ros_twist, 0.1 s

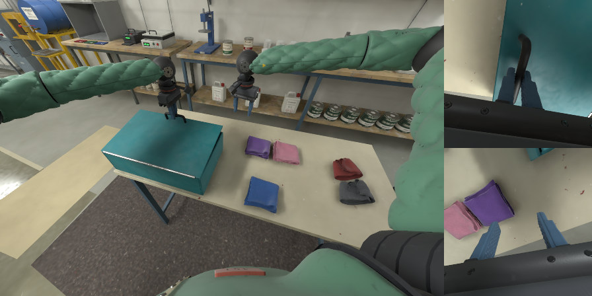R 737 -244 222, 0 0 -100, 67 75 0, 60. L 799 76 200, -4 3 -100, -87 49 5, 12. Base. Head -12 46. Camera 138 -18 633, 67 -14 -72, -21 -98 0

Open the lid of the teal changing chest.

right_twist: {linear: {x: 0.000, y: 0.000, z: 0.000}, angular: {x: 0.00, y: 0.00, z: 0.00}}
right_gripper: {position: 0.060}
left_twist: {linear: {x: -0.012, y: 0.007, z: 0.053}, angular: {x: -0.11, y: -0.19, z: 0.00}}
left_gripper: {position: 0.008}
cmd_vel: {linear: {x: 0.000, y: 0.000}, angular: {z: 0.00}}
head: {pan: 0.00, tilt: 0.00}
